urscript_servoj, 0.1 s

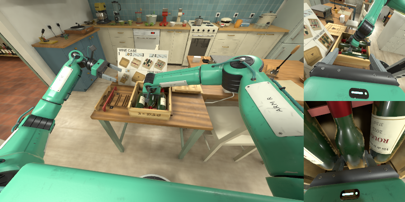R joints 98 3 -115 80 -101 62 -98, 673 70 44, 37 1 -93, -1 100 0, 59. L joints 50 47 -25 86 -62 86 -57, 636 275 240, 4 -91 -40, -100 -5 1, 100. Torso joints 574. Base. Head 7 46. Camera 136 12 565, 69 8 -72, 11 -99 0
servoj([1.7081, 0.0524, -2.0158, 1.3897, -1.7579, 1.0783, -1.7090]) # right
rq_move(118) # right
servoj([0.8726, 0.8139, -0.4380, 1.4947, -1.0815, 1.5057, -1.0026]) # left
rq_move(23) # left
set_torso([0.574])
set_base([0.000, 0.000, 0.0000])
set_head([0.1135, 0.8042])

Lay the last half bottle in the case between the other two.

servoj([1.7067, 0.0529, -2.0183, 1.3917, -1.7600, 1.0803, -1.6984]) # right
rq_move(83) # right
servoj([0.8738, 0.8137, -0.4382, 1.4950, -1.0816, 1.5059, -1.0015]) # left
set_base([0.000, 0.000, -0.0002])
